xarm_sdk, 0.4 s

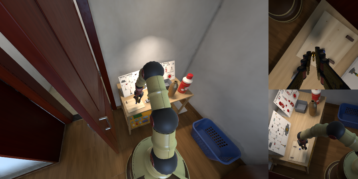R 588 -156 119, 0 0 -100, 83 56 0, 12. Camera 51 155 1001, 61 -29 -74, -43 -90 0
arm.set_servo_cartesian([588.3, -156.2, 119.1, 179.8, -0.1, 124.3])
arm.set_gripper_position(75)

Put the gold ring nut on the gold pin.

arm.set_servo_cartesian([593.1, -185.2, 140.9, 180.2, -0.1, 141.4])
arm.set_gripper_position(3)
